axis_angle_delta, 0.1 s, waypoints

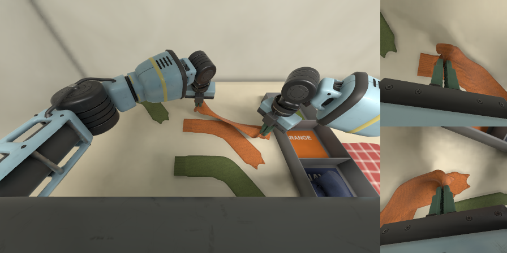R 456 -278 916, -1 0 -100, -86 -51 0, 3. L 608 -37 914, 26 -2 -96, -6 -100 1, 5. Base. Head 0 54. Camera 166 0 1346, 59 0 -81, 0 -100 0

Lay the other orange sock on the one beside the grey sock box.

right position: -1.8 1.0 -2.4; rotation: 0.19 0.98 0.02 0.5; gripper: 0.0
left position: -1.8 1.0 -2.3; rotation: 0.22 0.97 0.05 2.2; gripper: 0.7
base: 0.0 0.0 0.0
head: 0.0 -0.7
